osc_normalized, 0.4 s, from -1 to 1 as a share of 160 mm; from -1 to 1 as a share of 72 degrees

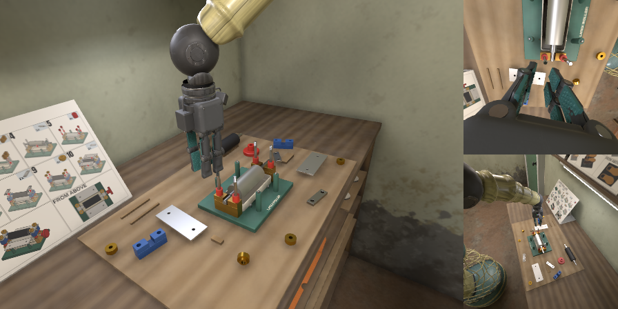R 789 -134 163, 1 0 -100, -90 43 0, 26. Base. Camera 519 302 464, 38 -79 -48, -91 -40 -5

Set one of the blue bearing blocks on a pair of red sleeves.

[0.252, 0.430, -0.175, 0.001, 0.001, 0.027, 0.41, 0.000, 0.000, 0.000]
